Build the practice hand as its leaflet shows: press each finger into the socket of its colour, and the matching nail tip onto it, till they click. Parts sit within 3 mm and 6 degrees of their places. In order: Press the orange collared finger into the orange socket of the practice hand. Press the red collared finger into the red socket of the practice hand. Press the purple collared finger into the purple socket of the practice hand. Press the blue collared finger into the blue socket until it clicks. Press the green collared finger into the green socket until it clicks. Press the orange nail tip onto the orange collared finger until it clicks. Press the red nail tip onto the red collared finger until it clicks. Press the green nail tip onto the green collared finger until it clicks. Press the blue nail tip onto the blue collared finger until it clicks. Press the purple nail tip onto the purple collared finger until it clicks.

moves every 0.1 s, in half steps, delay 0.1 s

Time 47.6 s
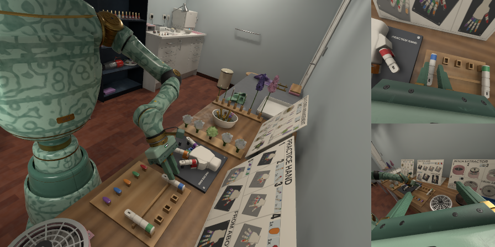C531 R401551297597520514515494401110e293568328 L511626367551581472452500412021e495573453

hold
L500508502500500500507
L498520500
L498528500
L498526500
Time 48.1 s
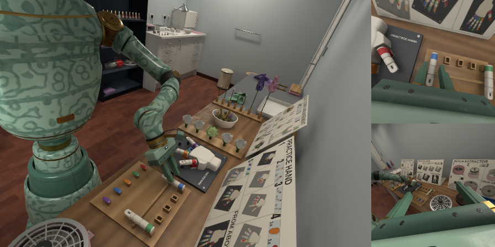C531 R401551297597520514515494401110e293568328 L511629367551581472452500412028e495573453

L498520502
L498512500
L500508500
hold
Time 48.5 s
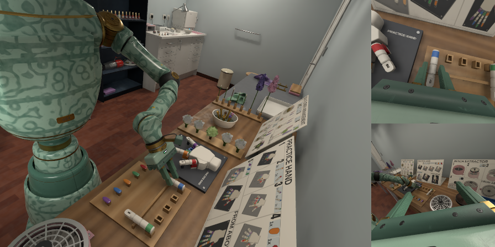C531 R401551297597520514515494401110e293568328 L511633367551581472452500412028e494575453

hold
hold
L500500500500500500472
hold
hold
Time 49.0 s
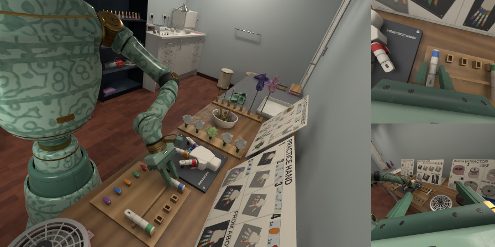C531 R401551297597520514515494401110e293568328 L511633367551581472452500412018e494575453

hold
L498488502
L498468502
L501450508
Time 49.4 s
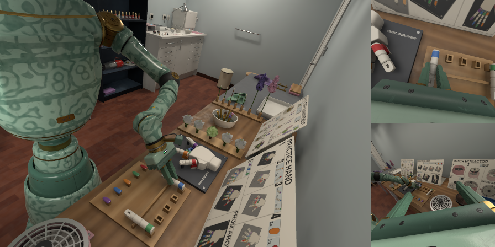C531 R401551297597520514515494401110e293568328 L511630367551581472452500412017e494574454

L503440522500502500500
L508448549500504500500
L513470579502508500500
L516488599500510500500
